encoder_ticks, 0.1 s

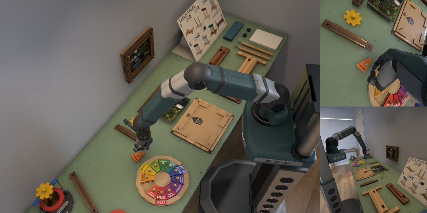R joints -10 58 90 33 143, 613 111 81, 40 44 -80, -54 -59 -60, 0, tips 18 37 106, 19 56 107, 6 43 74. Torso joints 765. Base. Camera 362 811 1424, 11 -59 -80, -99 -14 -3
1929,2709,3068,2418,3677,0,18,37,106,19,56,107,6,43,74,765,0,0,2048

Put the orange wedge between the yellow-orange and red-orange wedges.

1946,2729,3048,2416,3660,0,17,37,106,19,57,108,5,44,74,765,0,0,2048
